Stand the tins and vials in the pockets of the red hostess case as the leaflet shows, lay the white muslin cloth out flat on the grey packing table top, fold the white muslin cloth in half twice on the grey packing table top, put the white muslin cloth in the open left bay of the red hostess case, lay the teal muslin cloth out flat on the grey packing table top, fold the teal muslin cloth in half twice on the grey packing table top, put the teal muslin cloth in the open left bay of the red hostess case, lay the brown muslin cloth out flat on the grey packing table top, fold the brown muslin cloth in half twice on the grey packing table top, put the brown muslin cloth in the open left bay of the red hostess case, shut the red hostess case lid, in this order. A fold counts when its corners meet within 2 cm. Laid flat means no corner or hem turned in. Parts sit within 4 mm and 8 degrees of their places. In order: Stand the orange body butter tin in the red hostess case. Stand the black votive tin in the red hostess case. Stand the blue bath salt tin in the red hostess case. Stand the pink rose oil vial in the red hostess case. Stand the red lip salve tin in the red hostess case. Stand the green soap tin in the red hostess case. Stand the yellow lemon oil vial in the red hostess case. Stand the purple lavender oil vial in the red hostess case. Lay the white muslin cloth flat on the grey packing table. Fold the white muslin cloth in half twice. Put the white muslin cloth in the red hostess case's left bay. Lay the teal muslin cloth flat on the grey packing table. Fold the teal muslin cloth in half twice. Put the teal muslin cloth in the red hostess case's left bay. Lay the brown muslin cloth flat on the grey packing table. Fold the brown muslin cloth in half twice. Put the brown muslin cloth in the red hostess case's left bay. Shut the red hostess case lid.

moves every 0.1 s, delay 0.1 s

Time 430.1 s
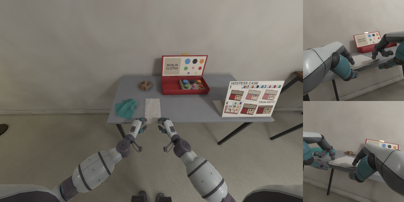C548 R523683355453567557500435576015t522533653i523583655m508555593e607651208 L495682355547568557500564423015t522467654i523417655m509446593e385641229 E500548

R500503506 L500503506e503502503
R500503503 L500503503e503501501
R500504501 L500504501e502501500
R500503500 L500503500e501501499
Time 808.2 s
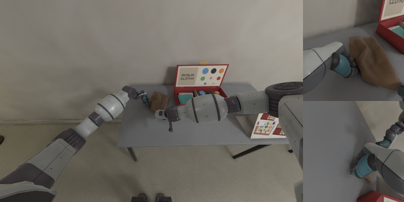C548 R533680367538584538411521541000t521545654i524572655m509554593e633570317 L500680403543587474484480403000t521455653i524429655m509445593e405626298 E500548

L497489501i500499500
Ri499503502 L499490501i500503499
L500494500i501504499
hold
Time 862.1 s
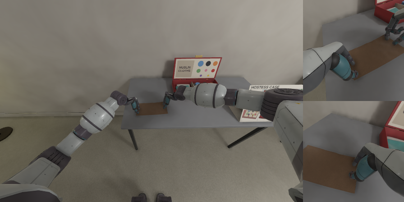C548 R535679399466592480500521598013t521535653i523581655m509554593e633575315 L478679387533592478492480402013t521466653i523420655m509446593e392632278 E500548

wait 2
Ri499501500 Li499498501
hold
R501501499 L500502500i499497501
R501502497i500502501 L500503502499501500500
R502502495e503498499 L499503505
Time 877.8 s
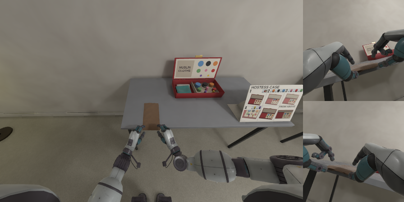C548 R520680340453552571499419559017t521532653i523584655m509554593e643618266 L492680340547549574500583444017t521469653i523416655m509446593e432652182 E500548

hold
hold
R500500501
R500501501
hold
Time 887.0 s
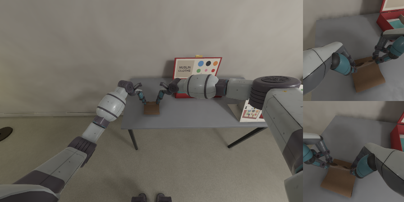C548 R520671403455583468499536593000t521545654i525565655m509556578e622568324 L492670401546583468500464407000t521452654i525433656m509444578e417636292 E500548

R500503501499501500500
hold
hold
hold
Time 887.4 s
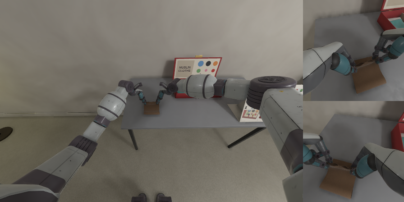C548 R520672404455583466500538593000t521545654i525565655m509556578e620569325 L492671402545583467500463407000t521452654i525433656m509444578e418636293 E500548

hold
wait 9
R501501500499500500500 L500501501499500500500
R501502501498500500500 L500503502498500500500
R500504502497500500500 L500504503497500500500
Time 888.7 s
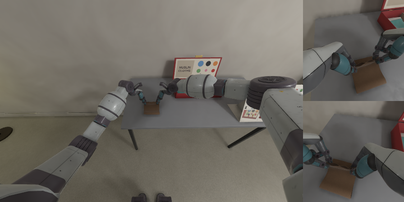C548 R520672405455582466500538593000t521545654i525565655m509556578e620569325 L492671402545583467500462407000t521452654i525433656m509444578e418636293 E500548

R499505503496500500500 L500505504496500500500
R500505503495500499500 L500506506495500500500
R500505504494500500500 L500507507494500500500
R500506505494500500500 L500507507494500500500
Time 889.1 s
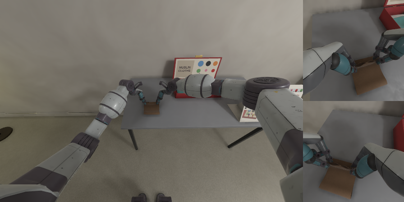C548 R520674405455580461500544590000t521545654i525565655m509556578e618571326 L492674404545580461500456410000t521452654i525433656m509444578e421634296 E500548

R500507505494500500500 L499507506494500500500
R500506505494500500500 L499506506494500500500
R500506505494500500500 L500506506494500500500
R500505504495500500500 L501505505495500500500
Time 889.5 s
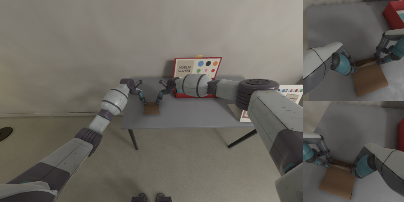C548 R520677407454576453500552585000t521545654i525565655m509556578e613574328 L492677406546576453500448415000t521452654i525433656m509444578e424631302 E500548

R500504504496500500500 L500504504496500500500
R500503503497500499500 L500503503
R499502502 L500501502499500500500
hold
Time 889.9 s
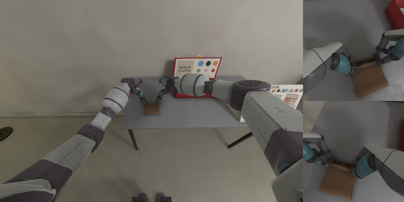C548 R520679409455573449500557582000t521545654i525565655m509556578e608577329 L492678408546573450500443418000t521452654i525433656m509444578e427629305 E500548

R501501500500500500500 L500500500
hold
hold
hold
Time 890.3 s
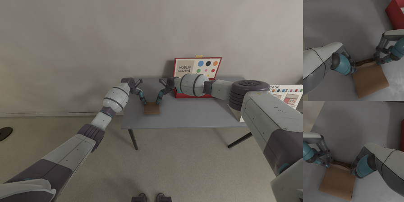C548 R520679409455573449500557582000t521545654i525565655m509556578e608577330 L492678408546573449500443418000t521452654i525433656m509444578e427628306 E500548

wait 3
R498497498t502513496i502488496m500500501 L502498500t502486495i502513495m500500501
R497494497t501505498i500499499m500499506 L503496499t501496497i500503498m500501506
R498494498t501494499i499511500m500499511 L503496499t501508499i498488500m500502510
R499496500t501490500i498516500m500501510 L501497500t501514499i497484500m500500508
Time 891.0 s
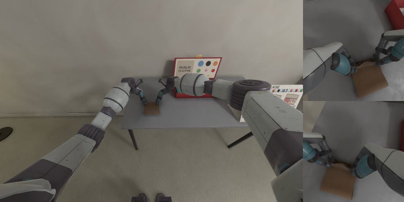C548 R520677408455573449500557582000t521545654i525565655m509555580e609576330 L493677408546573449500443418000t521452654i525432656m509445580e427629306 E500548

R499497501t501488500i498517499m500501508 L500498501t501515500i498486499m500499508
R500497502t500493500i499509500m500500503 L499497503t500508500i499495499m500500503
R501497503t500498500m500499502 L498497503m500500503
R502497504m500499501e498496503 L499497504m500500502
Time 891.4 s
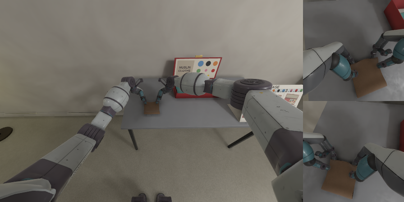C548 R519676408455573449500557582014t522534653i523582654m509555591e609575330 L493676408546573449500443418014t522466653i523418655m509445591e427628306 E500548

R501496506i500499500 L499496505m500500502
R502495507 L498495507
R503495507 L497494508
R504493508 L496493508
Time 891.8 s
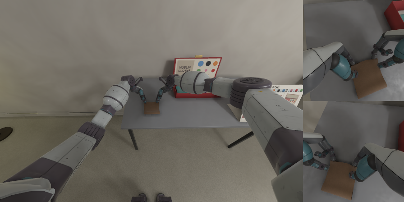C548 R520674411455573449500557582014t522534653i523582655m509554592e608574331 L492674410546573449500443418014t522466653i523418655m509445593e428626308 E500548

R503490507 L496491506
R503487505 L496487505
R504482502 L496482502
R504479499 L497478499
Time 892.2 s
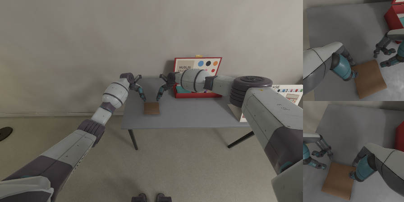C548 R521670413455573449500557582013t522534653i523582655m509554592e608573331 L491670413546573449500443418014t522466653i523418655m509445593e428624310 E500548

R503477496 L497477496
R502478494e510485499 L498478495
R502487496e506489500 L498487496499500500500
R500495499
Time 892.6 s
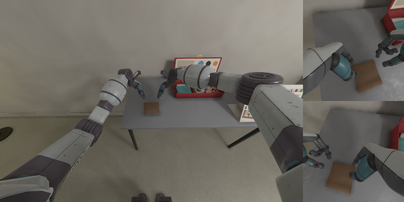C548 R523661412455573449500557582013t522534653i523582655m509554592e612567330 L489661412546573450500443418014t522466653i523418655m509445593e425623311 E500548

hold
hold
hold
hold
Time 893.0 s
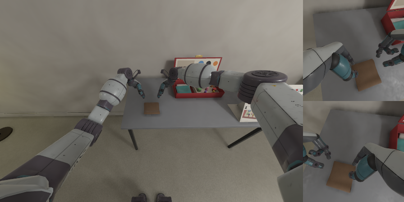C548 R523660412455573449500557582013t522534653i523582655m509554592e613566330 L489660411546573449500443418014t522466653i523418655m509445593e425623311 E500548

L500499498
L500499499
hold
hold
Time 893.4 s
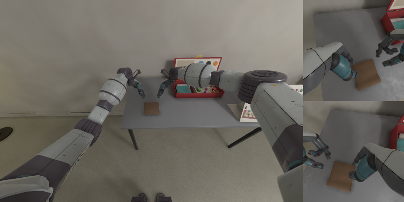C548 R523660412455573449500557582013t522534653i523582655m509554592e613566330 L489660411546573449500443418014t522466653i523418655m509445593e425623311 E500548

R502499497501500500500t500497500i500503500 L501500499501502501500t500504500i500496500
R504498494503500500500t500495500i499505500 L501499498502505501500t500508500i499492500
R507497490505500500500t500496500 L502498497504509502500t500511500i499490500
R509496486507500500500 L503499496506511502500t500511500i499489500
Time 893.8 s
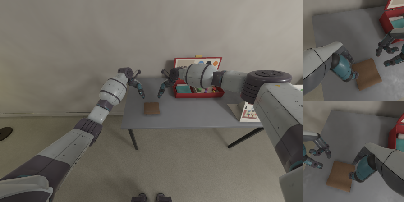C548 R524659411455574451500555583017t521532653i523584655m509554592e615565329 L489660411543574449498444417019t522469653i523415655m509445593e425623311 E500548

R510496483509500499500 L504499495507514502500i499493500
R511495482510500499500 L504499494507516502500
R511495481510499500500 L504498494507516502500
R511497480509499500500e526491483 L504499494508516501500e493498500
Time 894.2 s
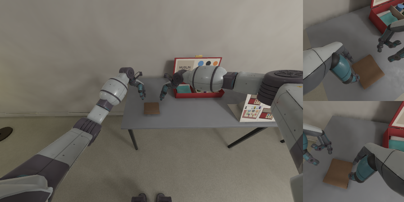C548 R528657404456581462501543591020t521530653i522586655m509554592e626562323 L490659409528581449480453414035t521480653i522404655m509445593e423622311 E500548

R510498480509500500500e525492483 L504499494508516501500
R510497480510500500500e524495481 L504499494507516501500
R510498480510500500500e524499479 L505499494507517500500
R510498480510500501500e522501479 L505498494507517500500
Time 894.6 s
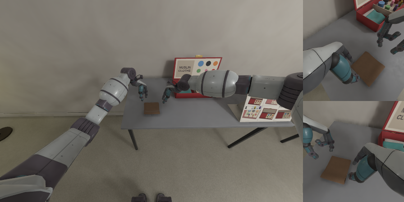C548 R533656395457586474500529596020t521530653i522586655m509554592e637559315 L492659406515587453460462417035t522480653i521404655m509445593e421621311 E500548

R509500479510500501500 L505500493507517500500
R509499479510499500500 L505499494507517499500
R509499479510499500500 L505499495506516499500
R508500479510500500500 L505500495506516499500
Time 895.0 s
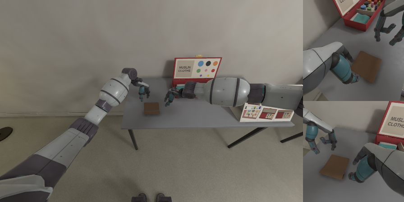C548 R536656388457589486500515599020t521530653i522586655m509554592e646561306 L493659404505591460442470425035t522480653i521404655m509445593e419621310 E500548

R507500479510500501500 L505500495506517499500
R507500479510500501500 L505499495505517499500
R508501479510500500500 L505499496505517499500
R507502479510500500500e514512475 L506500496506517499500
